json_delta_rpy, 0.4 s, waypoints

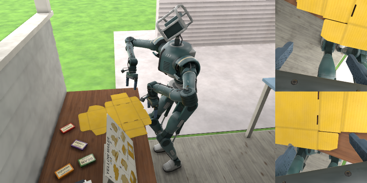R 354 -117 910, 18 26 -95, 29 -93 -20, 110. L 298 233 903, -1 1 -100, 2 -100 -1, 110. Base. Camera 741 1298 1839, -25 -79 -56, -95 30 0

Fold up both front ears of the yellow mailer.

{"right": {"position": {"x": -43.3, "y": -31.4, "z": -3.0}, "rotation": {"roll": -15.2, "pitch": 10.7, "yaw": -15.6}}, "base": {"forward": 0.0, "left": 0.1, "turn_left": 0.0}}
